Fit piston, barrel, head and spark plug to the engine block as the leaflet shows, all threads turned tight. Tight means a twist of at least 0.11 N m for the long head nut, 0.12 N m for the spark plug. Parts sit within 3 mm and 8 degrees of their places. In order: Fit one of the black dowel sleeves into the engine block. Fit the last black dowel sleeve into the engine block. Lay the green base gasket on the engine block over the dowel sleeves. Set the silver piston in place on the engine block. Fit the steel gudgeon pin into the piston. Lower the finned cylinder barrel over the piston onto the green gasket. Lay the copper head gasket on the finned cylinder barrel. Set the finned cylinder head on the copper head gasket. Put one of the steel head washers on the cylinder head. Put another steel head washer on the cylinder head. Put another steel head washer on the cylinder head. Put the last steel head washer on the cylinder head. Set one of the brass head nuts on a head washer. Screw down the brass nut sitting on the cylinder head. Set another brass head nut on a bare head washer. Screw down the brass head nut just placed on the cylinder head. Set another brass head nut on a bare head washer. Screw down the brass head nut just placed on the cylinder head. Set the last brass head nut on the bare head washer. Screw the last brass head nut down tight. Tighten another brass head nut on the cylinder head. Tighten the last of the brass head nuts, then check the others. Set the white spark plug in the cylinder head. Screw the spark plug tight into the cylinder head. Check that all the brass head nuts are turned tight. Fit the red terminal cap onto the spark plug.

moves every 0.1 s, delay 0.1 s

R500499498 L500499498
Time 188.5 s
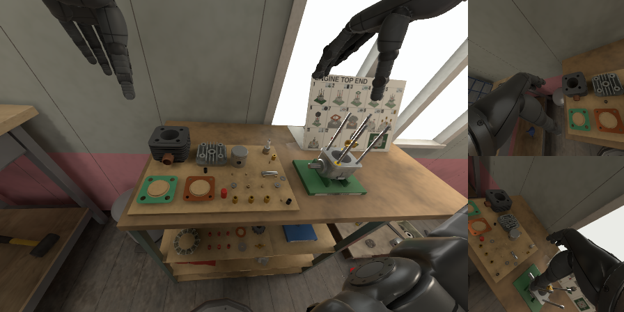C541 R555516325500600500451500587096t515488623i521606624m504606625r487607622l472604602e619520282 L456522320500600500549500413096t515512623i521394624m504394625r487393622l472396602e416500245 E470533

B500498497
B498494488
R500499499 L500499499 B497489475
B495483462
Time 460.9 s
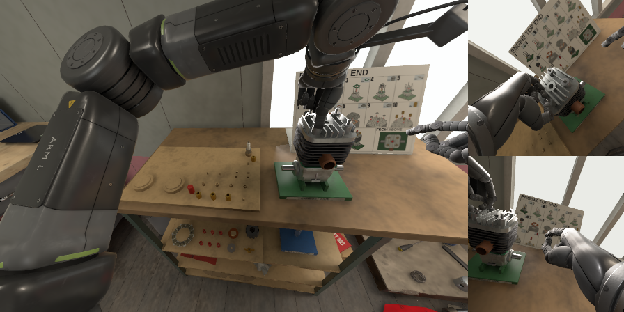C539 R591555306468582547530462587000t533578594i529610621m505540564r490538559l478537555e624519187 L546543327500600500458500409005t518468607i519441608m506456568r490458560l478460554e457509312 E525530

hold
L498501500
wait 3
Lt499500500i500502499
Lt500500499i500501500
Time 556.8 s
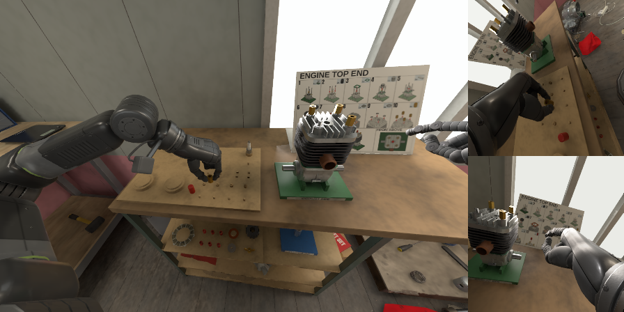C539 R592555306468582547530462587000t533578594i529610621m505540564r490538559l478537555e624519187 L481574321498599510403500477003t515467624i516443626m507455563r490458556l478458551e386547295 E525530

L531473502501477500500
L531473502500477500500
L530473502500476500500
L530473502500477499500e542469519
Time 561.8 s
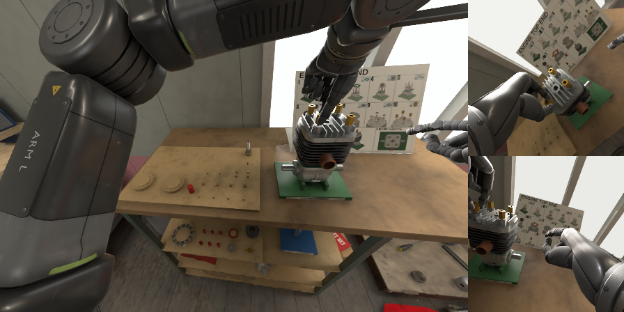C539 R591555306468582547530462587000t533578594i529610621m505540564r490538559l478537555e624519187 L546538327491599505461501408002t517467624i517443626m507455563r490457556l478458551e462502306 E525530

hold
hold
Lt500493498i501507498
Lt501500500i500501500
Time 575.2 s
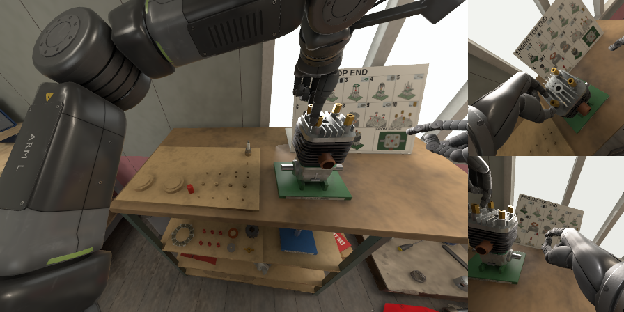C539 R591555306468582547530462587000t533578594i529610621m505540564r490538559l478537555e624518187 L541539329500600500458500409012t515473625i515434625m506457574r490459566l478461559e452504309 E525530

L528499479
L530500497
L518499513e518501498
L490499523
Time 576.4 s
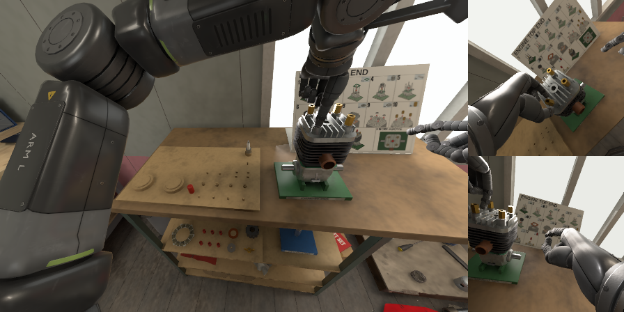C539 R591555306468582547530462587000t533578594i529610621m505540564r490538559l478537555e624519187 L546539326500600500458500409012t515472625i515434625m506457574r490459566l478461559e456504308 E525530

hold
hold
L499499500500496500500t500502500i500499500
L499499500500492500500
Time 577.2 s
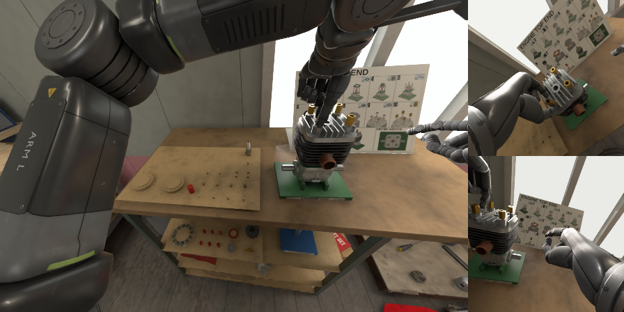C539 R591555306468582547530462587000t533578594i529610621m505540564r490538559l478537555e624519187 L545538327500600500473500404014t515474625i515433625m506457574r490459566l478461559e459502307 E525530

L498499499500488500500
L498502500500492500500
L498502501500496500500
L498500500500498500500
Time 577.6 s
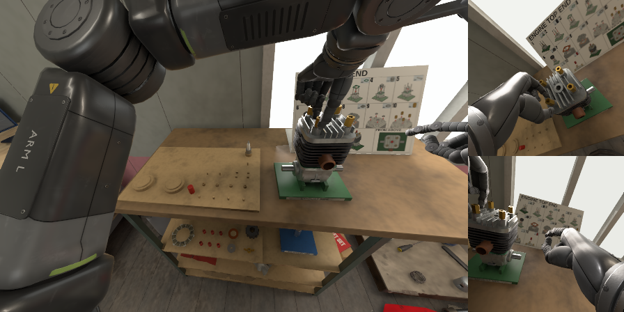C539 R591555306468582547530462587000t533578594i529610621m505540564r490538559l478537555e624519188 L545540327500600501491501400014t514474625i515433625m506457574r490459566l478461559e464500305 E525530

hold
hold
hold
Lt500494500i500505500
hold
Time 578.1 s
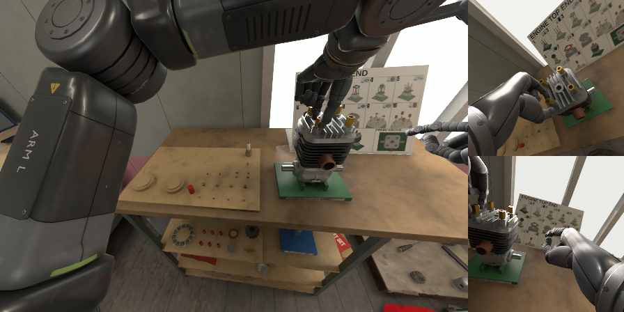C539 R591555306468582547530462587000t533578594i529610621m505540564r490538559l478537555e624519187 L545540327500600500492500400014t514474625i515433625m506457574r490459566l478461559e464500304 E525530

Lt500494500i500505500
Lt500495500i500505500
Lt500495500i500505500
Lt501500500i501506500
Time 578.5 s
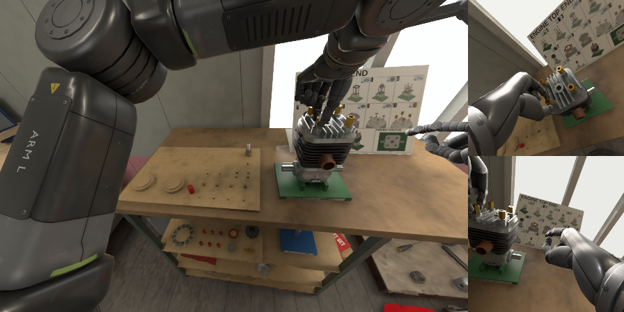C539 R591555306468582547530462587000t533578594i529610621m505540564r490538559l478537555e624519187 L545540327500600500492500400005t515468625i515439626m506457574r490459566l478461559e464500304 E525530

Lt500497499i500502499
Lt501488496i502511496m500500498r500500499l501500499
Lt502478492i503519492m500500497r500500497l501500497
Lt503472489i504524489m500500497
Lm500500497r500500497l501500497
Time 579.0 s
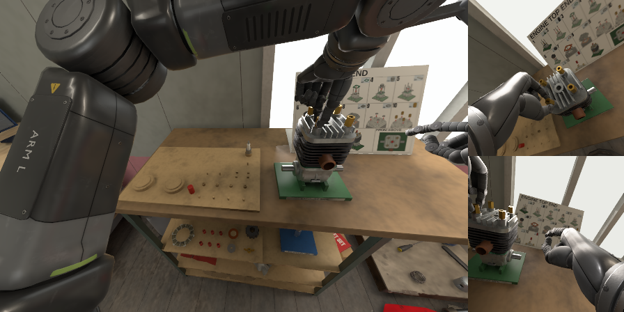C539 R591555306468582547530462587000t533578594i529610621m505540564r490538559l478537555e624519187 L545540327500600500492500400001t515466624i516442625m506457572r490459564l479461558e464500304 E525530

Lt503474489i504524489m500500497r500500497
L499499500m500500497l500500498
Lm500500497r500500497l500500498
hold
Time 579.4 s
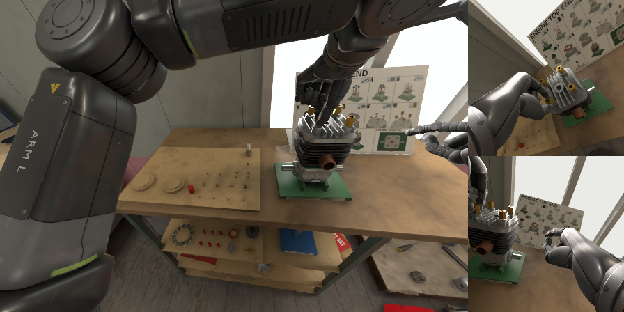C539 R591555306468582547530462587000t533578594i529610621m505540564r490538559l478537555e624519188 L545540327500600500492500400001t514465624i518442625m506456568r490460560l479461554e464500304 E525530

L499499500500501500500t504475490m500500497r500499497l500499498
L499499500500504500500
L499499500500508500500m500500497l500499498
L499499500500512499500m500499498r500499499
L499499500500516499500
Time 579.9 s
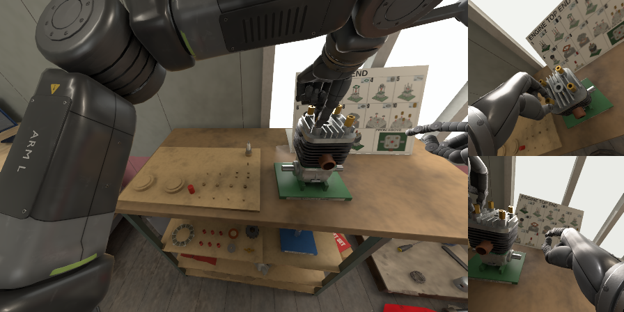C539 R592555306468582547530462587000t533578594i529610621m505540564r490538559l478537555e624519188 L545540327500600500485500401001t515465624i518442625m506456564r490459557l478459552e462501306 E525530

L499499500500517500500
L499499500500516500500t504474490m500499499r499499499l500499499
L499499500500512500500e491503503
L499499499500509500500
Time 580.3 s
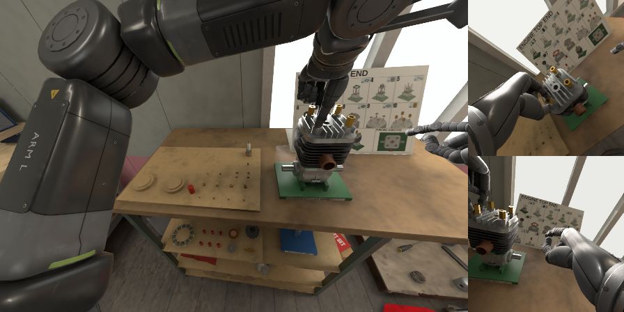C539 R592555306468582547530462587000t533578594i529610621m505540564r490538559l478537555e624519187 L545540327500600501466500406001t516465624i518442625m506455563r490458556l478459551e458503308 E525530

L499499499500505500500
hold
hold
L499499499500504500500
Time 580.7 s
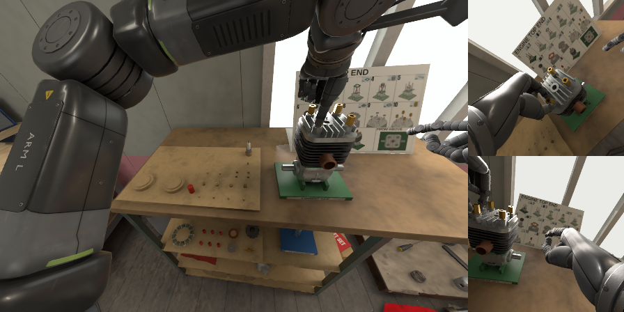C539 R591555306468582547530462587000t533578594i529610621m505540564r490538559l478537555e624519187 L545539327500600501459500409002t517465625i518442625m506455563r490457556l478458551e456503308 E525530

L499499499500508500500
L499499499500511500500
L499499499500512499500
L499499499500511499500
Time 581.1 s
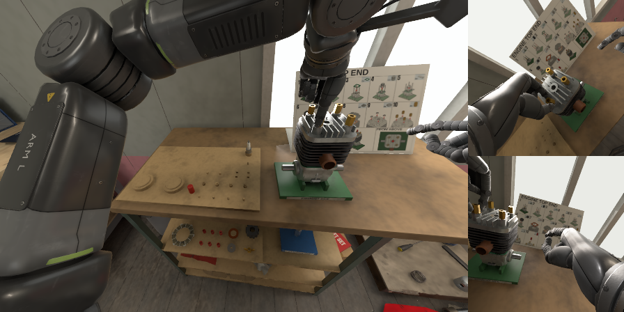C539 R591555306468582547530462587000t533578594i529610621m505540564r490538559l478537555e624519187 L545539327500600501451500413002t517465625i518442626m506455563r490457556l478458551e454505309 E525530

L500499499500509500500
hold
hold
hold
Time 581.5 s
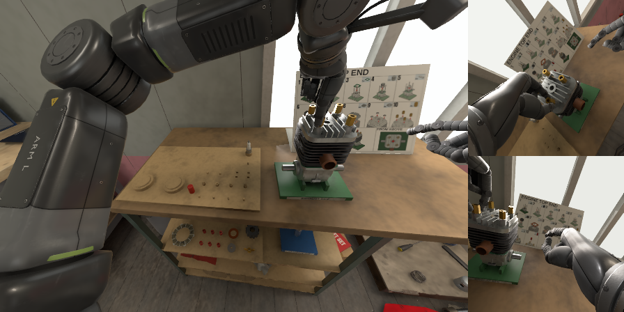C539 R591555306468582547530462587000t533578594i529610621m505540564r490538559l478537555e624519187 L545539327500600501441500420002t518465625i518442626m506455563r490457556l478458551e453507311 E525530

L499499499500504499500
L499499499500508499500
L500499499499511500500
L500499499499512500500t499475489r500499500
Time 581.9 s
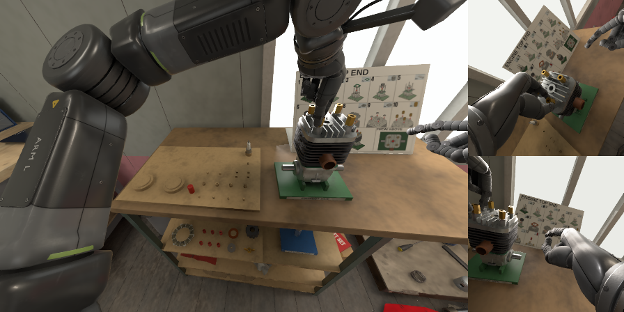C539 R591555306468582547530462587000t533578594i529610621m505540564r490538559l478537555e624519187 L545539327500600501434501425002t519465625i517442626m506455563r490457556l478458551e451508312 E525530

L500499499500511500500
L500499499500509500500
L500499498500505500500
hold
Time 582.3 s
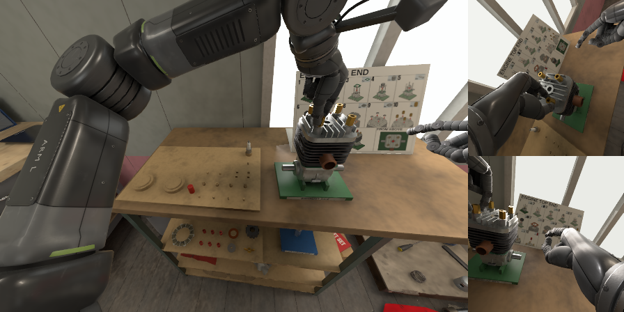C539 R591555306468582547530462587000t533578594i529610621m505540564r490538559l478537555e624519187 L545539327500600500426500433002t519465625i517442626m506455563r490457556l478458551e450510313 E525530

hold
L500499498500504500500e499498499
L500499498500507500500e498501501
L499499499500507500500
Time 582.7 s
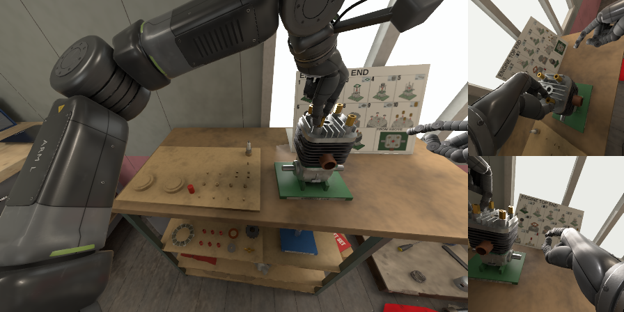C539 R591555306468582547530462587000t533578594i529610621m505540564r490538559l478537555e624519187 L545539327500600501423500436002t518465624i517442626m506455563r490457556l478458551e449511313 E525530

L499499499500506500500
L499499499500504500500
hold
hold
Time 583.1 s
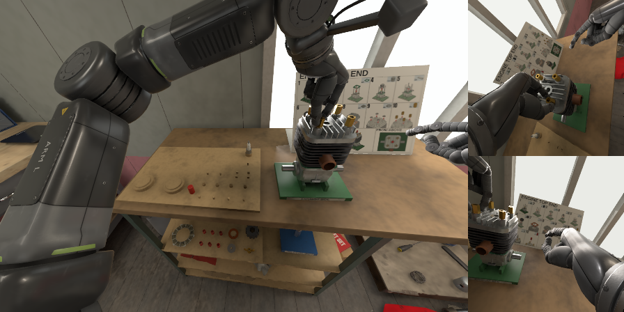C539 R592555306468582547530462587000t533578594i529610621m505540564r490538559l478537555e624519187 L545540327500600501419500442002t518465624i517442626m506455563r490457556l478458551e449512314 E525530

L500499498499504500500
L500499498499507500500t498475490i503525488
L500499498500508500500
L500499498500507500500
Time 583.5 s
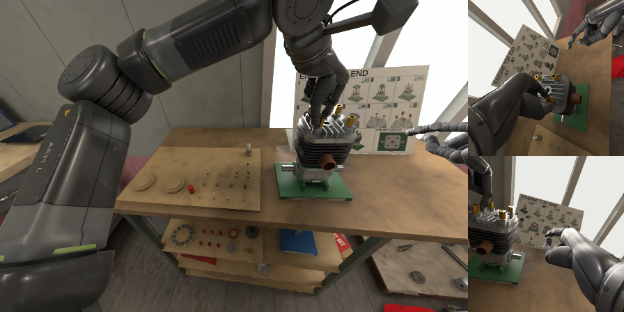C539 R592555306468582547530462587000t533578594i529610621m505540564r490538559l478537555e624519187 L545540327500600501415500448002t517465624i516442625m506455563r490457556l478458551e449514315 E525530

hold
Lt506480492
Lt508487494
Lt506493497
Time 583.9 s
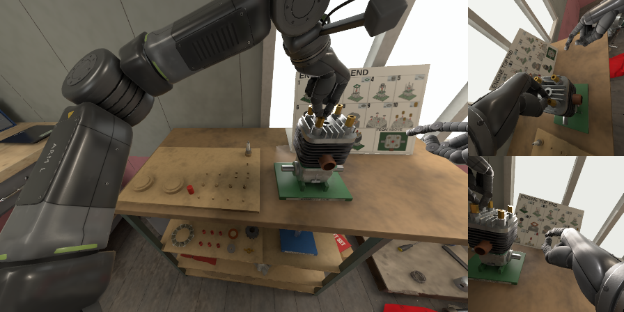C539 R591556305468582547530462588000t533578594i529610621m505540564r490538559l478537555e623519186 L546540328500600501413500450000t511447618i517447624m506455563r490457556l478458551e448514315 E525530

hold
L496498494t506496498i503517492m500501501l500500501
Lt505507502i501506497m500502504r500500503
Lt504519506i499493501m500500506r501504506l501502505
Lt504524507i498489502m500501507r500503509l501503507
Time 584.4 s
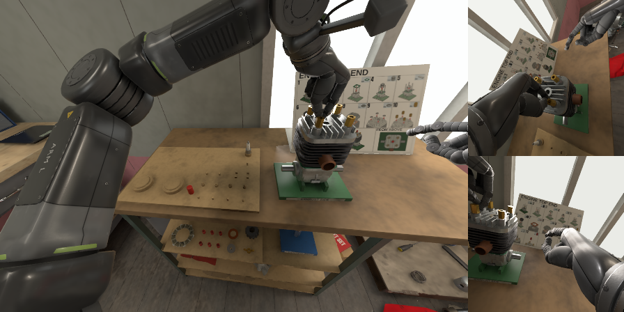C539 R591555305468582547530462587000t533578594i529610621m505540564r490538559l478537555e623519186 L545540328500600501413500450000t511447618i517446624m506456565r490457558l478458552e448514315 E525530

Lt505527507i498489501l501502506
Lt507528507i499494501m500500502l500500504
L499500498500500500500t507515502i500498500m500500502l500500502
L499500501t501500500m500500502
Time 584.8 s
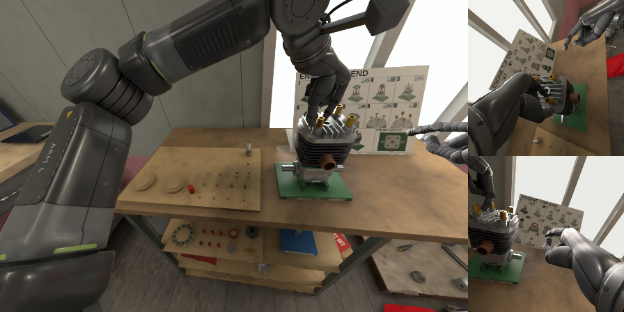C539 R591555306468582547530462587000t533578594i529610621m505540564r490538559l478537555e624519187 L545539327500600500413500451016t517477625i515435626m506456571r490460566l478461559e448514316 E525530

Lt499494499i500501500m500500502
Lt498494499m500500502
Lm500500502
hold
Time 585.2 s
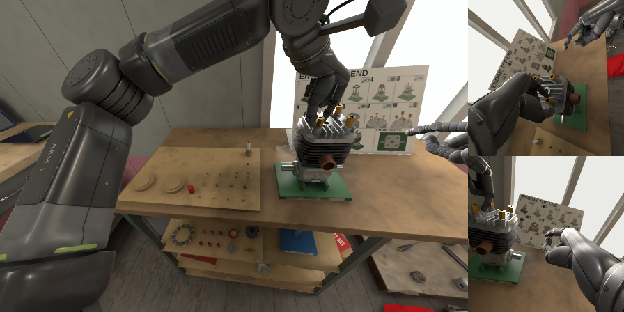C539 R592555306468582547530462587000t533578594i529610621m505540564r490538559l478537555e624519187 L545540327500600500413500451010t515471624i515436626m506457574r490460566l478461559e448514316 E525530

L499495499
L499490500
L499485499
L498484499
L498488499
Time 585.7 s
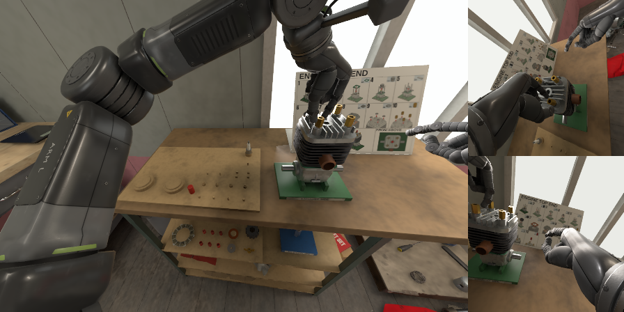C539 R592555306468582547530462587000t533578594i529610621m505540564r490538559l478537555e624519187 L546536327500600500413500451010t515471624i515436626m506457574r490460566l478461559e449513315 E525530

hold
L499498499
hold
hold
L498499500500496500500t500502500i500497500
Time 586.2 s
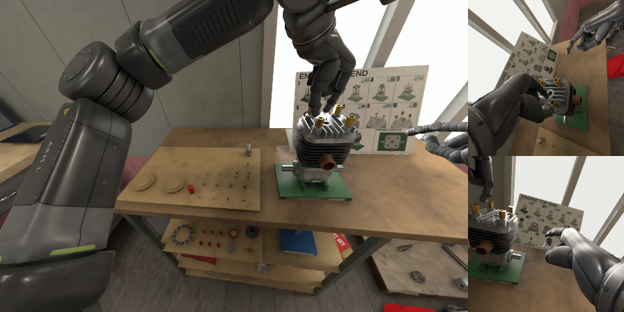C539 R592555306468582547530462587000t533578594i529610621m505540564r490538559l478537555e624519187 L545534327500600500413500451010t515471624i515436626m506457574r490460566l478461559e450512314 E525530

L498499500500491500500
L499500499500484500500e502489493
L499500499500479500500
L499500499501474500500
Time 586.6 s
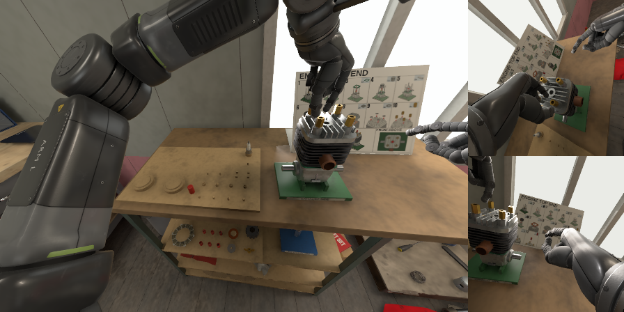C539 R591555306468582547530462587000t533578594i529610621m505540564r490538559l478537555e624519187 L545534327500600500424500435013t515473624i515433626m506456574r490460566l478461559e451508312 E525530

L498500499501471500500
L498500499500470500500
L498500499500469500500e518484486
L499500499500469500500
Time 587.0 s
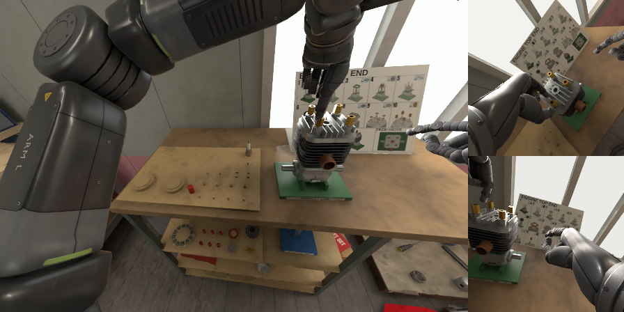C539 R591555306468582547530462587000t533578594i529610621m505540564r490538559l478537555e624519187 L545535327500600500457500410013t515473624i515433626m506456574r490460566l478461559e456502307 E525530

L499500499500469500500
L499501499500469500500e525489485
L499501499501469500500
L499500499501471500500
